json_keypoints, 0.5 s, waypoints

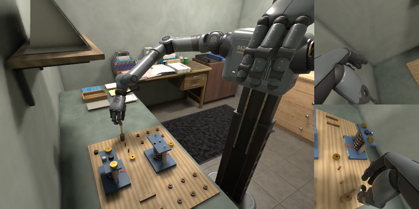R 561 -432 149, 0 0 -100, 84 54 0, 26, tips 17 26 124, 25 68 125, 6 69 124, -13 40 67. L 579 181 586, 0 0 -100, -100 -1 0, 96, tips 17 13 122, 29 -106 123, 6 -107 125, -18 -107 121. Base. Camera 917 281 674, -57 -66 -48, -76 65 1
{"right": {"points": [560.9, -432.5, 268.9, 542.0, -444.5, 148.8, 580.6, -419.5, 149.0], "thumb": [17.0, 25.8, 123.9], "index": [25.4, 67.8, 124.6], "middle": [5.6, 68.9, 124.3], "ring": [-13.1, 40.2, 66.8]}, "left": {"points": [579.5, 180.9, 706.2, 520.9, 180.4, 586.5, 636.9, 181.2, 585.9], "thumb": [16.9, 12.6, 122.0], "index": [29.1, -106.0, 123.5], "middle": [5.6, -106.9, 124.6], "ring": [-18.0, -107.0, 121.0]}, "base": [0.0, 0.0, 0.000]}

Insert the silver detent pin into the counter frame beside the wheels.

{"right": {"points": [560.7, -433.7, 254.4, 548.4, -441.5, 134.4, 573.7, -425.2, 134.5], "thumb": [17.1, 34.9, 124.0], "index": [25.0, 58.8, 124.7], "middle": [5.6, 61.5, 124.3], "ring": [-13.1, 40.3, 67.5]}, "left": {"points": [580.0, 180.4, 706.1, 521.5, 180.0, 586.4, 637.5, 180.7, 585.8]}}
